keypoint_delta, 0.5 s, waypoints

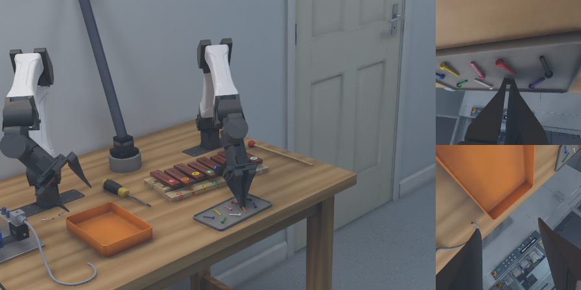R -366 676 1443, 72 66 -20, 65 -55 52, 75. L 36 777 1582, 18 81 -56, 96 -1 29, 7. Camera 796, -1 36 93, 100 4 0

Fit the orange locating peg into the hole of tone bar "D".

R502503500515488516487510494 L498451496491498493502502504
